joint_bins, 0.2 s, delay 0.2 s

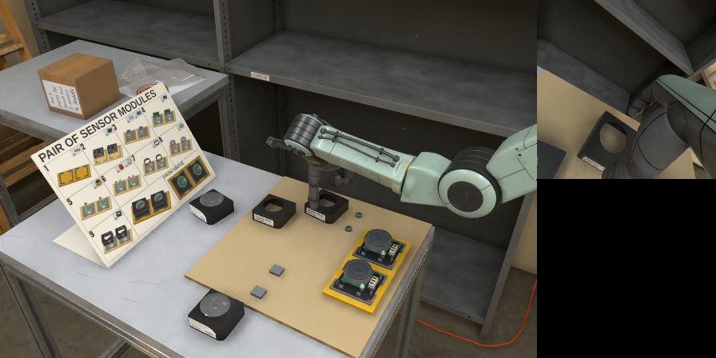R joints 16 37 57 -37 -95 90, 648 -292 69, 0 0 -100, -33 -94 0, 62, tips 20 1 149, 20 112 150, 8 52 90, -13 48 80. Torso joints 832. Base. Camera 416 696 829, 30 -76 -58, -94 -34 -3

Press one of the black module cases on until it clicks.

128 129 125 128 130 130 137 128 128 128 128 128 128 128 128 128 128 128 128 128 128 128 128
